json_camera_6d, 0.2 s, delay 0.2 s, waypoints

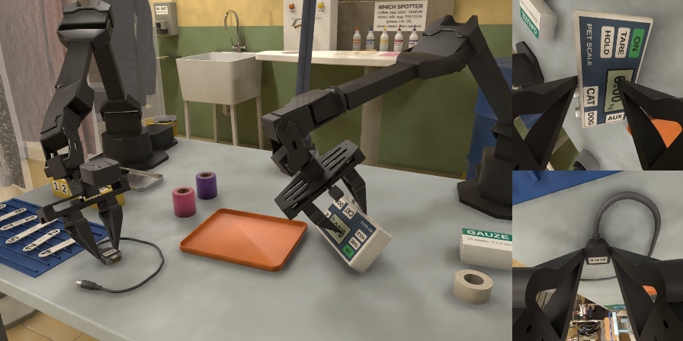R -253 132 733, 36 93 6, 64 -30 70, 30. L 151 76 708, 59 68 43, -77 64 4, 48. Camera 397, -3 -93 -36
{"right": {"position": [-0.253, 0.132, 0.733], "rotation": [-0.673, 0.216, 0.707, 0.643, -0.300, 0.705], "gripper": 0.030}, "left": {"position": [0.151, 0.076, 0.708], "rotation": [0.250, 0.353, -0.901, -0.768, 0.640, 0.037], "gripper": 0.048}}

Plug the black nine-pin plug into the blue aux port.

{"right": {"position": [-0.252, 0.132, 0.733], "rotation": [-0.676, 0.211, 0.706, 0.642, -0.301, 0.705], "gripper": 0.021}, "left": {"position": [0.142, 0.072, 0.704], "rotation": [0.264, 0.350, -0.899, -0.695, 0.715, 0.075], "gripper": 0.031}}
